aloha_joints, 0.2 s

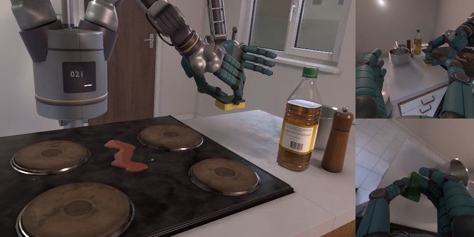R joints -20 69 3 76 47 29 -51, 757 386 113, 7 72 -69, 85 32 42, 26, tips 0 -30 231, 37 25 234, 0 25 234, -37 30 235. L joints 68 43 5 109 89 74 -79, 623 567 201, 93 -37 -7, -37 -93 3, 202, tips 0 120 232, 37 -117 234, 0 -117 234, -37 -117 234. Torso joints 237. Camera 1601 -364 371, -80 51 -31, 52 85 6
[1.181, 0.749, 0.084, 1.899, 1.557, 1.298, -1.373, 1.00, 0.000, 0.120, 0.232, 0.037, -0.117, 0.234, 0.000, -0.117, 0.234, -0.037, -0.117, 0.234, -0.344, 1.211, 0.045, 1.323, 0.815, 0.511, -0.882, 0.13, 0.000, -0.030, 0.231, 0.037, 0.025, 0.234, 0.000, 0.025, 0.234, -0.037, 0.030, 0.235, 0.237]

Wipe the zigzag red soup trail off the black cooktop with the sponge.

[1.180, 0.748, 0.085, 1.902, 1.561, 1.294, -1.376, 1.00, 0.000, 0.120, 0.232, 0.037, -0.117, 0.234, 0.000, -0.117, 0.234, -0.037, -0.117, 0.234, -0.228, 1.122, 0.138, 1.519, 0.891, 0.341, -0.968, 0.13, 0.000, -0.029, 0.231, 0.037, 0.025, 0.234, 0.000, 0.025, 0.234, -0.037, 0.026, 0.234, 0.237]
